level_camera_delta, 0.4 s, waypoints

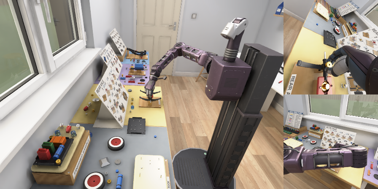R 85 642 1083, 0 100 0, -52 0 -85, 13, tips 12 26 104, 20 52 105, 5 52 104, -8 35 48, -18 35 43. Base. Camera 734, 2 50 86, 100 -3 0

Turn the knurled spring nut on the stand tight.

R500500500500500500487t504511497i499496499m500496499r500501499l501499500 B500500500
